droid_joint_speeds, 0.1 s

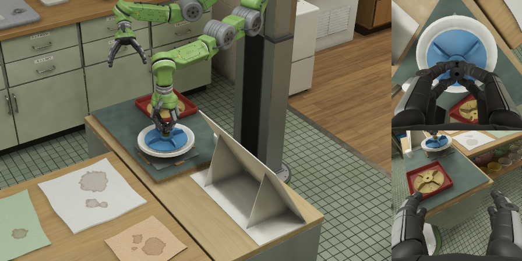R joints 21 -28 72 58 91 -113 53, 516 -146 155, 36 72 -59, 88 -48 -5, 126, tips 18 -74 147, 18 74 147, -18 74 147, -18 -74 147. L joints 16 33 46 17 40 -118 154, 632 353 133, 0 0 -100, 64 -77 0, 4, tips 19 10 145, 18 -10 145, -18 -8 145, -18 9 145. Torso joints 740. Base. Camera 1586 1968 1353, -47 -69 -55, -83 56 0

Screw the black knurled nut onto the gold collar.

[0.00, 0.00, 0.00, 0.00, 0.00, 0.00, 0.00, 0.00, 0.000, 0.000, 0.000, 0.000, 0.000, 0.000, 0.000, 0.000, 0.000, 0.000, 0.000, 0.000, 0.00, -0.01, -0.03, 0.01, -0.02, 0.04, -0.02, 1.00, 0.000, 0.000, 0.000, 0.000, 0.000, 0.000, 0.000, 0.000, 0.000, 0.000, 0.000, 0.000, 0.000, 0.000, 0.000, 0.00]
